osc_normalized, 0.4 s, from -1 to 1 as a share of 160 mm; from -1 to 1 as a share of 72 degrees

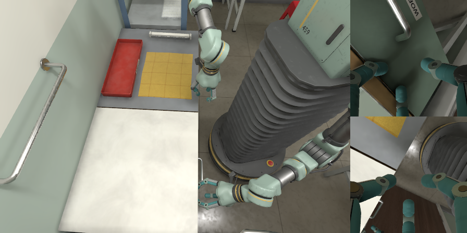R 411 -40 891, 0 0 -100, -97 25 0, 41, tips 0 -28 146, 25 15 146, -25 14 147. L 504 342 729, 68 -18 -71, -68 18 -71, 53, tips 0 28 147, 24 -29 148, -25 -28 148. Base. Camera 628 407 1556, -9 -48 -88, -98 19 -1

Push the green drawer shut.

[-0.001, -0.003, 0.000, 0.000, 0.000, 0.000, 0.42, 0.000, 0.000, 0.000, 0.000, 0.000, 0.000, 0.000, 0.000, 0.000, -0.221, 0.060, 0.141, 0.000, 0.000, 0.000, 0.39, 0.000, 0.000, 0.000, -0.011, 0.110, -0.007, 0.029, 0.088, -0.008, 0.000, 0.000, 0.000]
